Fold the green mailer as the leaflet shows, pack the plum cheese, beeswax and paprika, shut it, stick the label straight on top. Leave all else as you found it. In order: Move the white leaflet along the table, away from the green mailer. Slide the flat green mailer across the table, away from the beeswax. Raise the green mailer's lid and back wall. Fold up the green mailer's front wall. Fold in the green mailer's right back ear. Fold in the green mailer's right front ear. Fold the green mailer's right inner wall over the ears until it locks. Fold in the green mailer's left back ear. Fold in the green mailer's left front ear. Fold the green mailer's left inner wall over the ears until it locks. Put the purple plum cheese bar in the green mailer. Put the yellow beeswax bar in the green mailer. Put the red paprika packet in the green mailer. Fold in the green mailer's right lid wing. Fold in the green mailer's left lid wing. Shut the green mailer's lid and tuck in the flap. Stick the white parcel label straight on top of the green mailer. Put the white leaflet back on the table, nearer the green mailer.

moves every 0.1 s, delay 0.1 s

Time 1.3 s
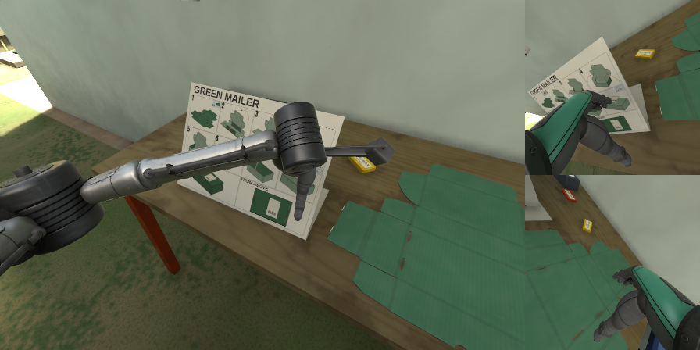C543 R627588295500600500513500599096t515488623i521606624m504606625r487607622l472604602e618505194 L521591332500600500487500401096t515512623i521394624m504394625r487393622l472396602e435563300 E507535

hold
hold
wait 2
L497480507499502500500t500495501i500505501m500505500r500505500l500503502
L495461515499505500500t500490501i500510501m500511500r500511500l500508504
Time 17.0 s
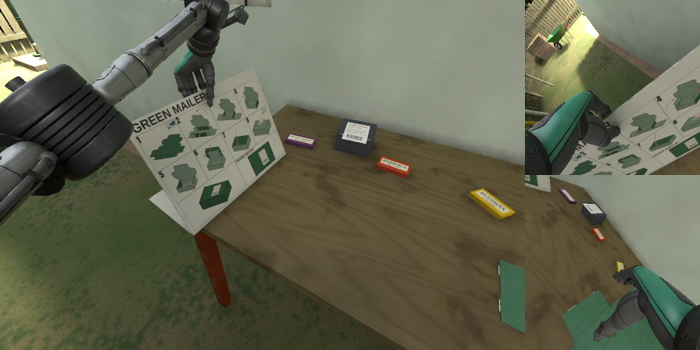C543 R628588293500600500515500599096t515488623i521606624m504606625r487607622l472604602e618505193 L467572397511599491575486435000t514464624i522450625m505451623r487451622l473447609e451537306 E508535

Lt499500500i498500500m500499500r500499500l500499500
Lt500501500i499499500m500499500r500499500
Lt500502500i500499500m500499500r500498500l500498500
Li500496501m500498500r500498500l500497500
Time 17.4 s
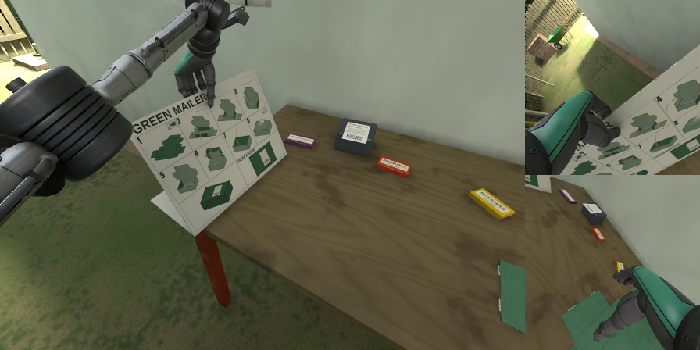C543 R628588293500600500515500599096t515488623i521606624m504606625r487607622l472604602e618505193 L467572397511599491575486435003t514466624i522448626m505450623r487450622l473447609e451537306 E508535

Lt500501499i500495500m500496500r500496500l500496500
Lt500506499i500484498m500489501r500488500l500489500
Lt501514500i500478497m500484502r500483500l500486500
Lt501517500i500472494m499480502r500480500l499486501
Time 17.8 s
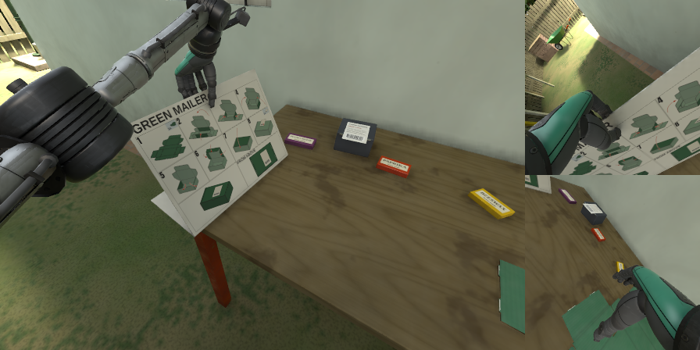C543 R628588293500600500515500599096t515488623i521606624m504606625r487607622l472604602e618505193 L467572397510599491575487435010t514469624i521444627m505445623r487445622l473441609e451538306 E508535

Lt501514501i499481499m499485501r500482500l499483500
Lt500507500i499493501m499488500r501490500l500488500
Lt500501500i500501502r501494499l500492499
Lt500499500i500503501
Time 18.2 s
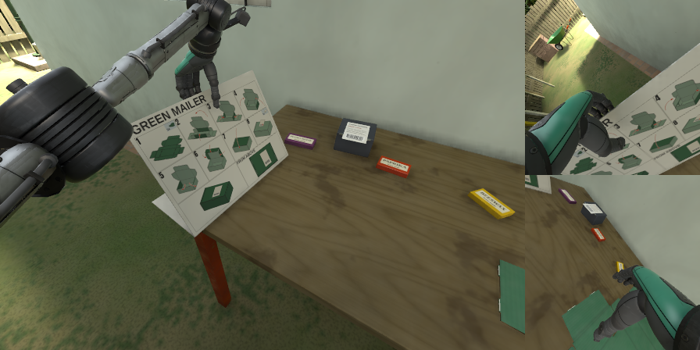C543 R628588293500600500515500599096t515488623i521606624m504606625r487607622l472604602e618505193 L467572397510599492575487435051t515487624i521418624m504424625r487423622l472421610e451538306 E508535

Li500502501r500498500
hold
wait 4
L501500500
L500493501500500501500
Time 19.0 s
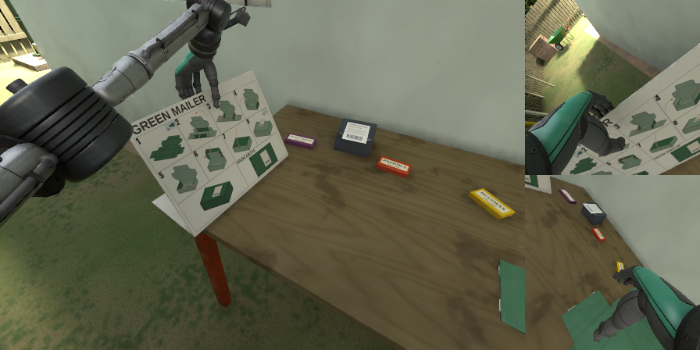C543 R628588293500600500515500599096t515488623i521606624m504606625r487607622l472604602e618505193 L467572397510599492575487435050t515486624i521421625m504420625r488420622l472418609e451538306 E508535

L499482501
L498471502
L496466502
L498471501501500500500e528471492
